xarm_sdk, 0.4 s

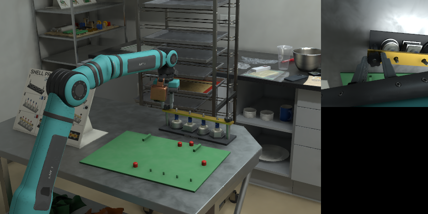R 852 263 109, 1 0 -100, 66 -75 0, 29. Camera -188 -1311 799, 50 79 -35, 84 -55 -3
arm.set_servo_cartesian([851.9, 262.6, 109.1, 179.8, -0.2, 41.5])
arm.set_gripper_position(226)

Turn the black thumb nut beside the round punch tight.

arm.set_servo_cartesian([852.4, 262.6, 108.5, 179.8, -0.2, 30.4])
arm.set_gripper_position(7)
